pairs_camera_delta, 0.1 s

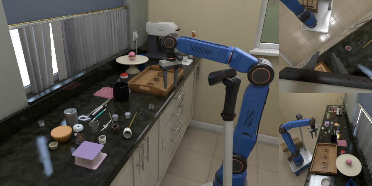R 190 -44 1392, 4 91 42, -94 18 -30, 54. Camera 666, -2 -91 -42

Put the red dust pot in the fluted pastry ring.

position x=-43 y=+24 z=-20 rotation rx=-0.5 ry=-0.1 rz=+0.4
